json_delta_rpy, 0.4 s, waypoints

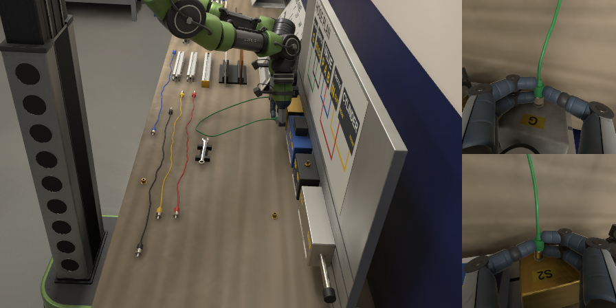R 566 12 78, -1 23 -97, -9 97 23, 6, tips 0 -13 128, 12 11 130, -12 11 130. L 566 150 78, -1 -23 -97, 5 97 -23, 6, tips 0 12 127, 12 -11 130, -12 -11 130. Base. Camera 389 -1230 826, 3 81 -58, 100 0 5

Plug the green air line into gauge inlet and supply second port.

{"right": {"position": {"x": 16.6, "y": 0.0, "z": 2.1}, "rotation": {"roll": 0.2, "pitch": -0.3, "yaw": -0.1}, "grip": 0.00, "thumb": {"thumb_x": 0.0, "thumb_y": 11.7, "thumb_z": -7.4}, "index": {"index_x": 0.0, "index_y": -11.1, "index_z": -6.0}, "middle": {"middle_x": 0.0, "middle_y": -11.0, "middle_z": -5.9}}, "left": {"position": {"x": 16.5, "y": 0.3, "z": 2.0}, "rotation": {"roll": -0.3, "pitch": 0.0, "yaw": -0.4}, "grip": 0.00, "thumb": {"thumb_x": 0.0, "thumb_y": -10.8, "thumb_z": -7.4}, "index": {"index_x": 0.0, "index_y": 9.9, "index_z": -5.2}, "middle": {"middle_x": 0.0, "middle_y": 10.8, "middle_z": -5.9}}, "base": {"forward": 0.9, "left": 0.2, "turn_left": 0.0}}
